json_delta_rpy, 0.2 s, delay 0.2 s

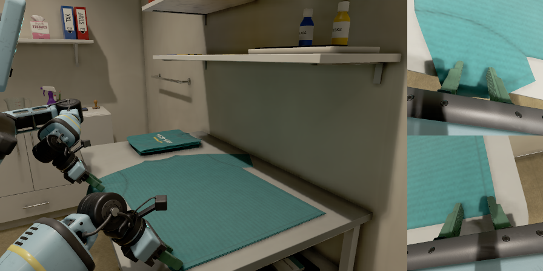R 496 -472 797, 65 -3 -76, -4 -100 0, 43. L 448 4 798, 65 -3 -76, -4 -100 0, 41. Base. Camera 266 -970 1236, 52 81 -27, 84 -54 0

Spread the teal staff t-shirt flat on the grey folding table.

{"right": {"position": {"x": 0.2, "y": 4.1, "z": 0.0}, "rotation": {"roll": 0.0, "pitch": 0.0, "yaw": -0.2}, "grip": 0.34}, "left": {"position": {"x": -0.8, "y": -1.4, "z": 0.0}, "rotation": {"roll": 0.1, "pitch": 0.3, "yaw": 0.0}, "grip": 0.33}}
